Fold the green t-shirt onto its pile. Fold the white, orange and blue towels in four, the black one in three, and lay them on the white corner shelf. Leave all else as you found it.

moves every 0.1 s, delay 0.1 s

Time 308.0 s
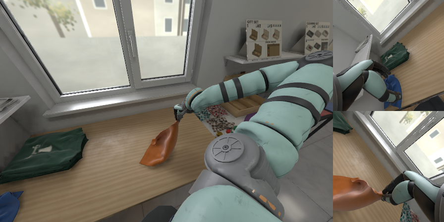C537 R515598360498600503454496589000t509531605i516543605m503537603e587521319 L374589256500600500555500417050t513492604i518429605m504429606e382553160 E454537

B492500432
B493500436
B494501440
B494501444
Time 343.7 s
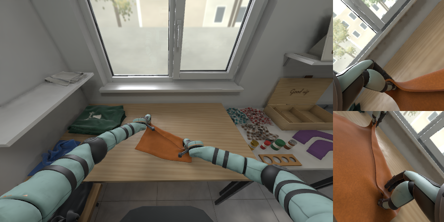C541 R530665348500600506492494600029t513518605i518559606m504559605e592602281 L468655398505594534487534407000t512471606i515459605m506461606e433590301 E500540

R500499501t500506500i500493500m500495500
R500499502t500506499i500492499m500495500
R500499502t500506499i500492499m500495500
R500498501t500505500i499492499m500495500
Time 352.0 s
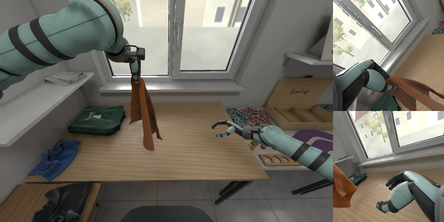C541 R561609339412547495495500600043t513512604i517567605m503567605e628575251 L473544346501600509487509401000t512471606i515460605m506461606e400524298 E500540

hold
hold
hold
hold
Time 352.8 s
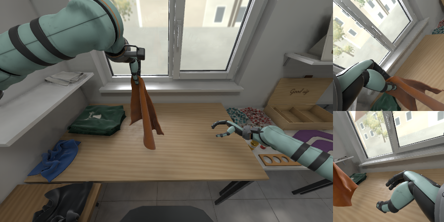C541 R561609339412547495495500600043t513512604i517567605m503567605e628575251 L473544346501600509487509401000t512471606i515460605m506461606e400524298 E500540

hold
hold
hold
hold
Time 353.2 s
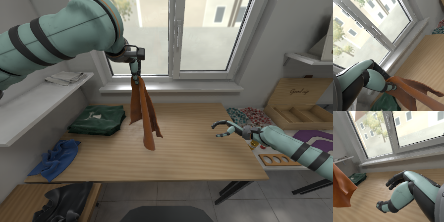C541 R561609339412547495495500600043t513512604i517567605m503567605e628575251 L473544346501600509487509401000t512471606i515460605m506461606e400524298 E500540

hold
hold
hold
hold
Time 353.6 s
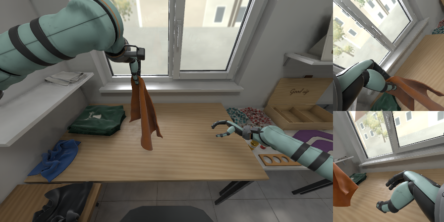C541 R561609339412547495495500600043t513512604i517567605m503567605e628575251 L473544346501600509487509401000t512471606i515460605m506461606e400524298 E500540

hold
hold
hold
hold
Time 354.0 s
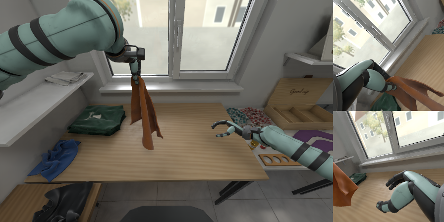C541 R561609339412547495495500600043t513512604i517567605m503567605e628575251 L473544346501600509487509401000t512471606i515460605m506461606e400524298 E500540

hold
hold
hold
hold
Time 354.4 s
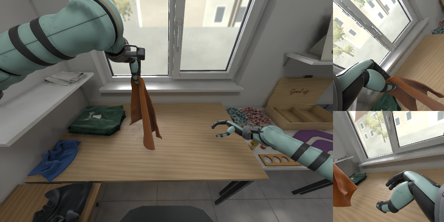C541 R561609339412547495495500600043t513512604i517567605m503567605e628575251 L473544346501600509487509401000t512471606i515460605m506461606e400524298 E500540

hold
hold
hold
hold
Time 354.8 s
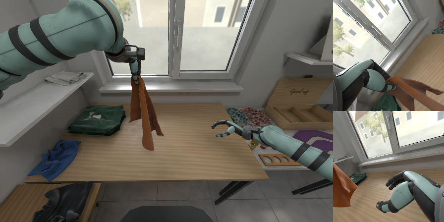C541 R561609339412547495495500600043t513512604i517567605m503567605e628575251 L473544346501600509487509401000t512471606i515460605m506461606e400524298 E500540

hold
hold
hold
hold
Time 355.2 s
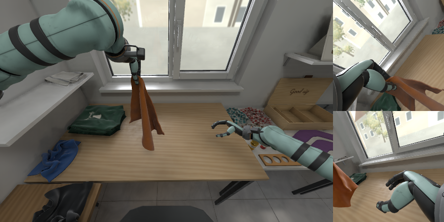C541 R561609339412547495495500600043t513512604i517567605m503567605e628575251 L473544346501600509487509401000t512471606i515460605m506461606e400524298 E500540

hold
hold
hold
hold
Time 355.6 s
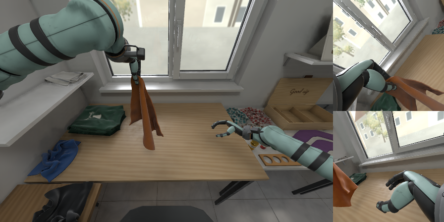C541 R561609339412547495495500600043t513512604i517567605m503567605e628575251 L473544346501600509487509401000t512471606i515460605m506461606e400524298 E500540

hold
hold
hold
hold
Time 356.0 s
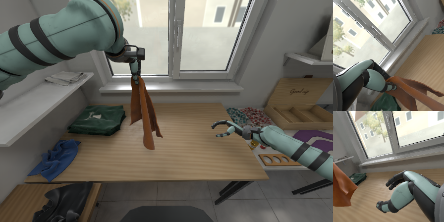C541 R561609339412547495495500600043t513512604i517567605m503567605e628575251 L473544346501600509487509401000t512471606i515460605m506461606e400524298 E500540

hold
hold
hold
hold
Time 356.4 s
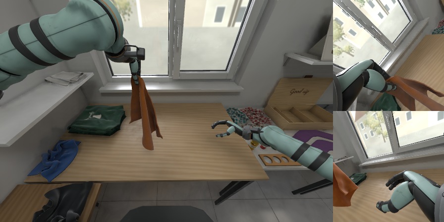C541 R561609339412547495495500600043t513512604i517567605m503567605e628575251 L473544346501600509487509401000t512471606i515460605m506461606e400524298 E500540

hold
hold
hold
hold
hold
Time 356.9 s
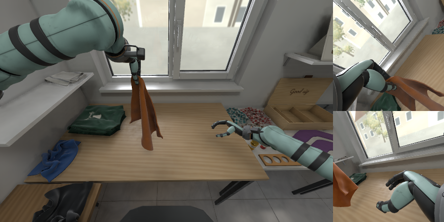C541 R561609339412547495495500600043t513512604i517567605m503567605e628575251 L473544346501600509487509401000t512471606i515460605m506461606e400524298 E500540

hold
hold
hold
hold
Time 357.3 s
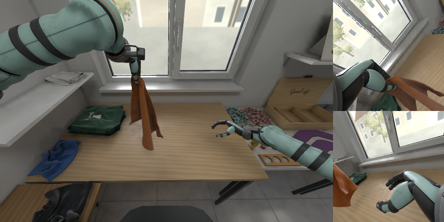C541 R561609339412547495495500600043t513512604i517567605m503567605e628575251 L473544346501600509487509401000t512471606i515460605m506461606e400524298 E500540

hold
hold
hold
hold
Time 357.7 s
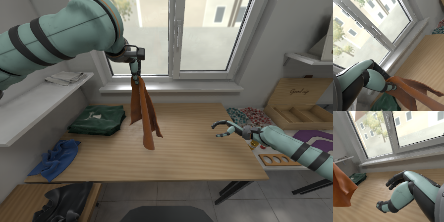C541 R561609339412547495495500600043t513512604i517567605m503567605e628575251 L473544346501600509487509401000t512471606i515460605m506461606e400524298 E500540

hold
hold
hold
hold
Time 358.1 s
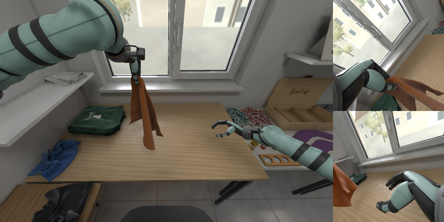C541 R561609339412547495495500600043t513512604i517567605m503567605e628575251 L473544346501600509487509401000t512471606i515460605m506461606e400524298 E500540

hold
hold
hold
hold
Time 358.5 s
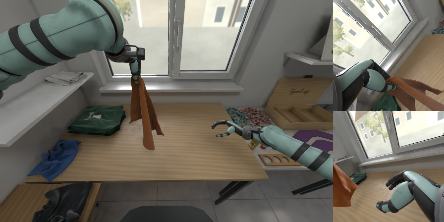C541 R561609339412547495495500600043t513512604i517567605m503567605e628575251 L473544346501600509487509401000t512471606i515460605m506461606e400524298 E500540

hold
hold
R493499497501502501500t500502500i500498500m500498500
R486499494501503502500t500503500i500499500m500499500
R480500493500504502500t500508500i500495500m500498500
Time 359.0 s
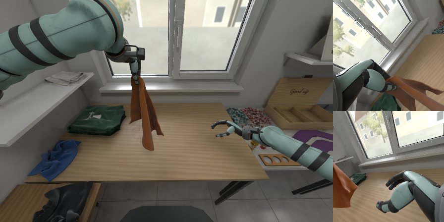C541 R560609338412547497496500600042t513512604i517567605m503566605e628575251 L473544346501600509487509401000t512471606i515460605m506461606e400524298 E500540

R474501492500505503500t500501500i500500501m500499500
R468502492500506504500t500506500i500496500m500497500
R464502492501507505500t500499500i500499500m500499500
R464502493501507505500e495479531
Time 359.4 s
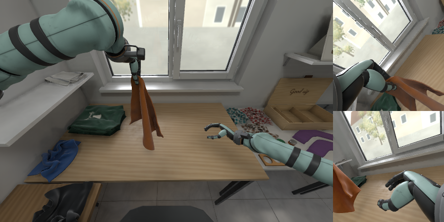C541 R549610336409542503504500600035t513516604i517564605m503564605e628573254 L473544346501600509487509401000t512471606i515460605m506461606e400524298 E500540

R465503494501507505500
R464504495500508504500
R464505496500508504500
R464505497500508505500
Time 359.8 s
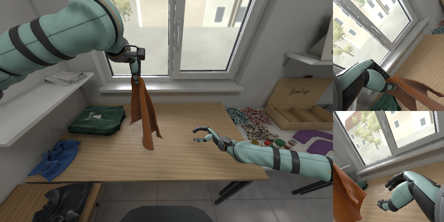C541 R533612334407535514515499599035t513516604i517563605m503564605e625568267 L473544346501600509487509401000t512471606i515460605m506461606e401524298 E500540

R464505498500508505500
R464506502501508504500
R465506507502508504500
R467507511502508505500
